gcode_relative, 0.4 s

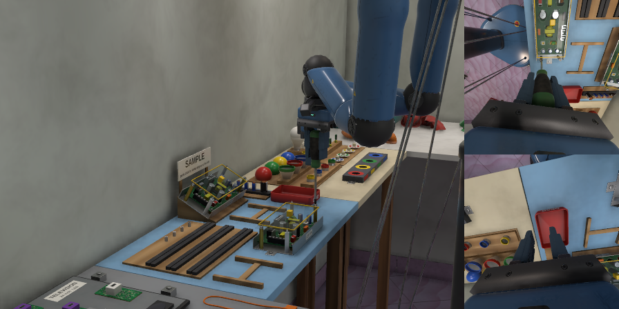R 423 -230 125, 0 0 -100, -10 100 0, 32. L 320 -17 204, 0 0 -100, 99 -12 0, 31. Base. Camera -392 1637 650, 49 -84 -24, -86 -50 -1

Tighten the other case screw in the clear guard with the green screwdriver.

T2 G91 G1 X-0.2 Y0.9 Z0.1 A0.0 B0.0 C47.7 S0.0
